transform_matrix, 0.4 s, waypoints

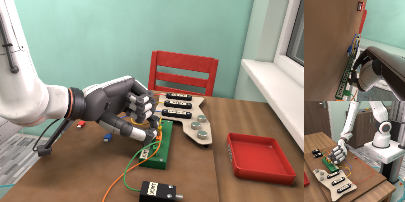R 579 -12 813, 92 1 -39, 3 100 8, 0, tips 23 51 156, 26 79 158, 9 64 89, -14 61 79, -31 60 72. Base. Camera 621 -515 1106, -12 91 -40, 99 15 6
matrix: -0.385 0.028 0.923 0.579 0.088 0.996 0.007 -0.012 -0.919 0.084 -0.386 0.813; gripper: 0.000; thumb: 0.023 0.051 0.156; index: 0.026 0.079 0.158; middle: 0.009 0.064 0.089; ring: -0.014 0.061 0.079; little: -0.031 0.060 0.072
base: 0.000 0.000 0.000

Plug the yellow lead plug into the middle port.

matrix: -0.383 0.048 0.923 0.578 0.096 0.995 -0.012 -0.012 -0.919 0.083 -0.385 0.810; thumb: 0.029 0.081 0.138; index: 0.032 0.052 0.139; middle: 0.009 0.064 0.090
